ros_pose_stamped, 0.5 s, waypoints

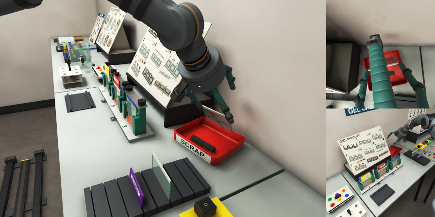R 812 -247 127, 62 15 -77, 58 -75 32, 115. Base. Camera 410 -656 399, 40 79 -47, 90 -44 2
pose: {position: {x: 0.8120, y: -0.2467, z: 0.1266}, orientation: {x: 0.872, y: 0.350, z: 0.339, w: 0.048}}
gripper: {position: 0.1150}
base: {forward: 0.0000, left: 0.0000, turn_left: 0.000}

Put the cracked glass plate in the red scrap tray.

pose: {position: {x: 0.8129, y: -0.2449, z: 0.1106}, orientation: {x: 0.874, y: 0.349, z: 0.335, w: 0.046}}
gripper: {position: 0.1093}
base: {forward: 0.0000, left: 0.0003, turn_left: 0.000}
